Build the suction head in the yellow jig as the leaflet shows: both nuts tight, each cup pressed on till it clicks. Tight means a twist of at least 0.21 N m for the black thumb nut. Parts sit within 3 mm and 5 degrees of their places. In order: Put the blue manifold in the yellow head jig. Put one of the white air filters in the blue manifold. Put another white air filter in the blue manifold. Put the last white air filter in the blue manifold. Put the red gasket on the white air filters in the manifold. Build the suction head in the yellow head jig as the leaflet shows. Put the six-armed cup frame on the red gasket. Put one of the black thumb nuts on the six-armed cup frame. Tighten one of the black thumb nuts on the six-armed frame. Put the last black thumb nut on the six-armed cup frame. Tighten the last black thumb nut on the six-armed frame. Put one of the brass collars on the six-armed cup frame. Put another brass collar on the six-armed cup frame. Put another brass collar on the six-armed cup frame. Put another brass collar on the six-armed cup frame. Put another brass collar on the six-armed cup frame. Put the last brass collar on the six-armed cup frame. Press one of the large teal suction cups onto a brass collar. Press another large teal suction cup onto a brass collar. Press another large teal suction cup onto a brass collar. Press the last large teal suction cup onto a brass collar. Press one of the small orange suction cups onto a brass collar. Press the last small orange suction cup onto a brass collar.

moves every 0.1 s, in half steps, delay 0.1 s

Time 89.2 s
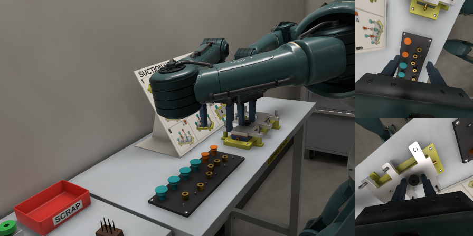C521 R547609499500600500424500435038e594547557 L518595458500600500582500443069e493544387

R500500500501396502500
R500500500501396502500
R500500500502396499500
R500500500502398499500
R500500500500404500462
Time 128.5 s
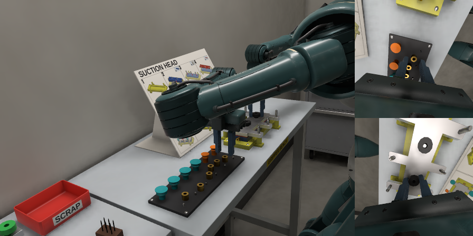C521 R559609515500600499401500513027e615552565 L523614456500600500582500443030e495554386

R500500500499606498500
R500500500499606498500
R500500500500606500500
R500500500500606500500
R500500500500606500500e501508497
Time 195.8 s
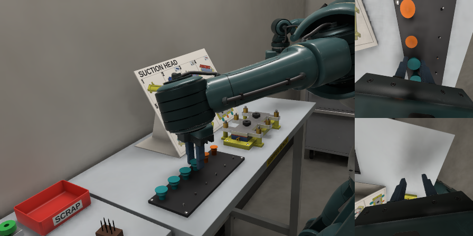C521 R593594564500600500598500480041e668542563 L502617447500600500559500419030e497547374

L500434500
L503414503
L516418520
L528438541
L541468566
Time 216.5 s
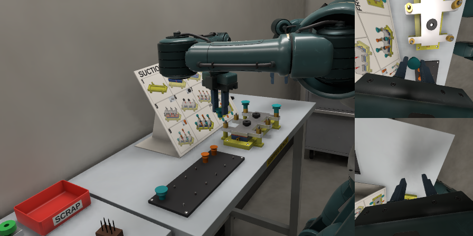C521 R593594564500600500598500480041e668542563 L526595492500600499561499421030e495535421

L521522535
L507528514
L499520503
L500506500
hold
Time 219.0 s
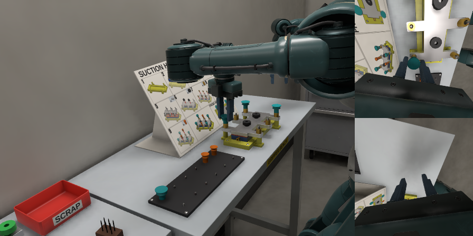C521 R593594564500600500598500480041e668542563 L530604498501600499562499421030e499540431

hold
hold
hold
L498496501
L497488499
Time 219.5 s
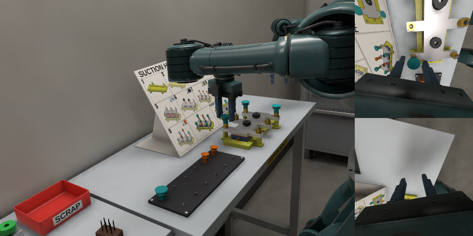C521 R593594564500600500598500480041e668542563 L530604498501600499561499421045e499540431

L490482489
L470488470
L449494453
L434498441
L429498432
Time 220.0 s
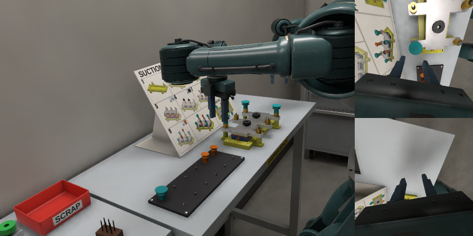C521 R593594564500600500598500480041e668542563 L522601491501600499561499421045e496539423

L427500429e482494411
L427500429e488488415
L429500428
L432500425500500500500
L433500422
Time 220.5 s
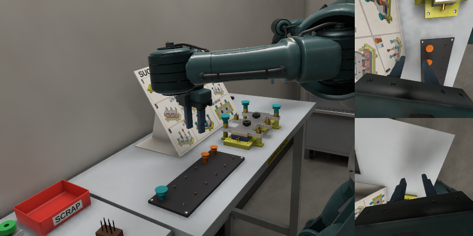C521 R593594564500600499598500480041e668543563 L502601471501600499561499421045e492537399

L438502418
L446500415
L455500412e520490416
L464504407
L471510404
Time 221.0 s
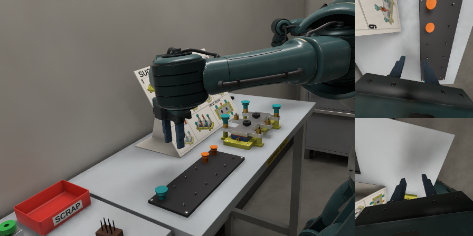C521 R593594564500600500598500480041e668543563 L487601447501600500561499421045e496537375

L476520405
L476526406
L478532410
L481532424
L487526447
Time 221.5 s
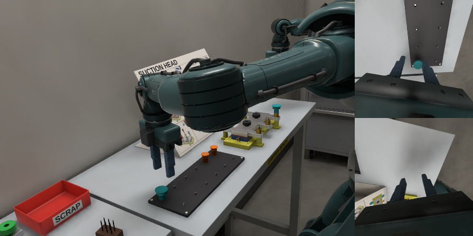C521 R593594564500600500598500480041e668542563 L481608421501600500561499421045e506538354

L493516469
hold
hold
L498500501
hold
L500506500
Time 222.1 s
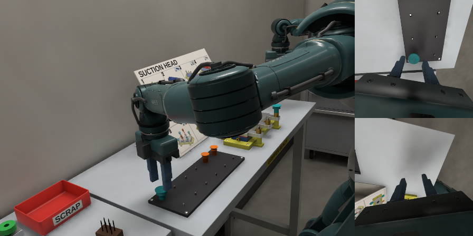C521 R593594564500600500598500480041e668542563 L479611415501600499561499421045e510538349

L500518500
L500526500
L500528500
L500524500
hold
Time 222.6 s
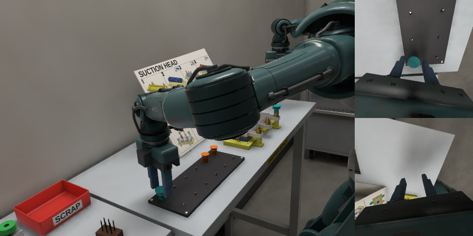C521 R593594564500600500598500480041e668542563 L479616415501600499561499421045e509539350

hold
L501500502500500500482
hold
L500500500
hold
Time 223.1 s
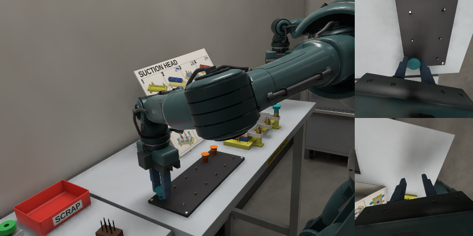C521 R593594564500600500598500480041e668542563 L479617415501600499561499421031e509540351

hold
L500500500500498500495
hold
hold
L500482500
L503462503
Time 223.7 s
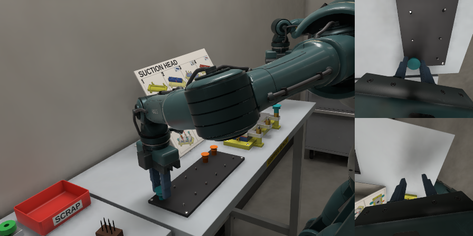C521 R593594564500600500598500480041e668542563 L479617415501600499562499422030e509540351

L519440518
L538426533
L551422545e488482513
L558428555e478482527
L565444561e471486538
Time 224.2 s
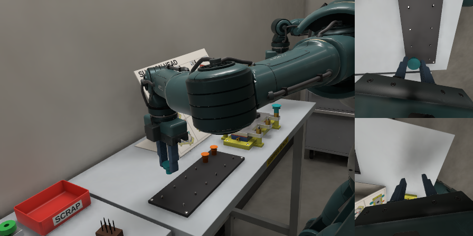C521 R593594564500600500598500480041e668542563 L486601422500600499562499422030e509537351

L571460566e469488550
L575478571e464490560
L580494573e462494576
L582500572
L581500570
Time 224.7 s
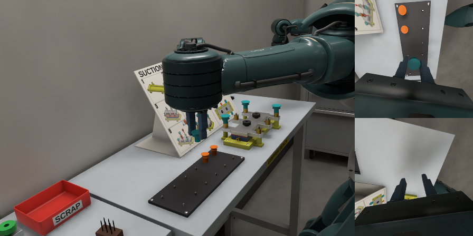C521 R593595564500600500598500480041e668543563 L506591441500600499562499422030e499534366

L581502570
L582502572
L584502572502500499500
L584504572e495496615
L581510570e506494615
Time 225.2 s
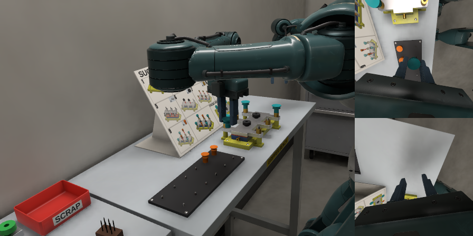C521 R593594564500600500598500480041e668543563 L529592461501600499562499422030e492534396

L580518569e517506615
L576526564
L568528558
L547528540
L527524522
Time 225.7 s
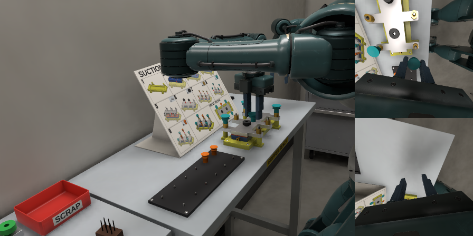C521 R593594564500600500598500480041e668543563 L550597479501600499562499422030e497536426

L509514507
hold
hold
L500500500
L500500500500500500490
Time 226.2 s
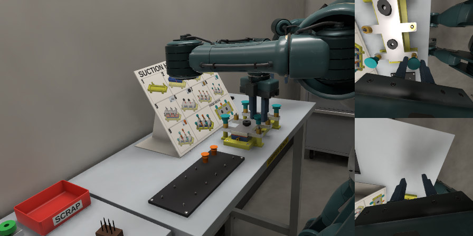C521 R593594564500600500598500480041e668543563 L554600482501600500562499422030e499538431

L500502500
L500506500
L500510500
L500510500
L500508500
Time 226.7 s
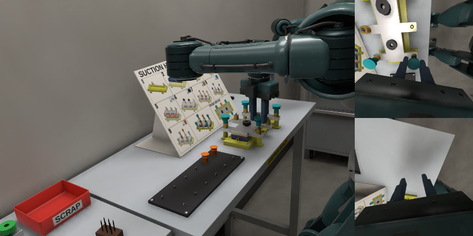C521 R593594564500600500598500480041e668543563 L554602482501600500562499422030e499539431

L500508500
L500510500
L500512500
L500508500
L500506500
